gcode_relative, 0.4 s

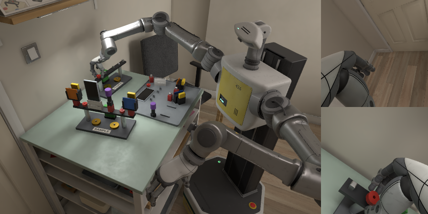R 665 -627 138, -1 0 -100, 65 -76 -1, 31, tips 15 27 135, 26 73 135, 7 75 135, -11 43 71. L 604 339 233, 0 0 -100, -100 0 0, 104, tips 9 10 133, 25 -112 135, 6 -113 135, -11 -113 131. Base. Camera 785 713 872, -30 -74 -61, -93 38 0

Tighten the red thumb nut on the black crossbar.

T1 G91 G1 X0.1 Y-1.1 Z-0.2 A-0.3 B-0.2 C19.8 S6.8
T1 M100 (thumb) 0.6 12.6 -4.1
T1 M100 (index) -0.5 -5.5 -1.9
T1 M100 (middle) -0.6 -5.6 -2.9
T2 G91 G1 X0.0 Y-0.9 Z0.3
